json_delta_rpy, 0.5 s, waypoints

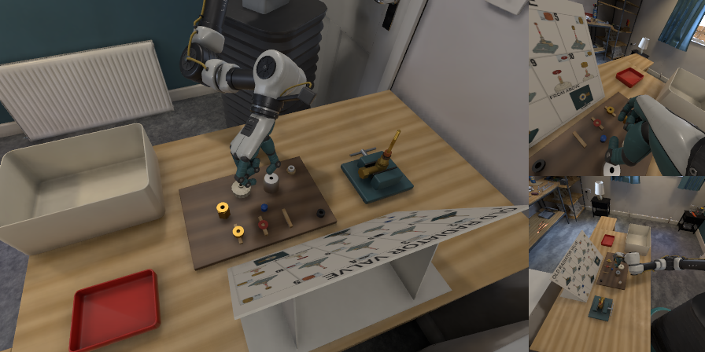R 457 -562 109, 35 -7 -93, -14 -99 3, 18, tips 17 24 107, 17 70 108, 7 44 75, -10 40 66, -21 39 59. Base. Camera 703 -825 584, -41 46 -79, 75 67 -1

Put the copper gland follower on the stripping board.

{"arm": {"position": {"x": 61.6, "y": 93.4, "z": 29.9}, "rotation": {"roll": -0.1, "pitch": -1.7, "yaw": 22.3}, "grip": 0.14, "thumb": {"thumb_x": 0.3, "thumb_y": 2.8, "thumb_z": -0.8}, "index": {"index_x": 0.7, "index_y": -3.0, "index_z": -0.2}, "middle": {"middle_x": 0.0, "middle_y": 0.0, "middle_z": 0.1}, "ring": {"ring_x": -0.1, "ring_y": 0.4, "ring_z": -0.7}, "little": {"little_x": 0.1, "little_y": 0.4, "little_z": -0.6}}, "base": {"forward": 0.0, "left": -0.1, "turn_left": 0.0}}
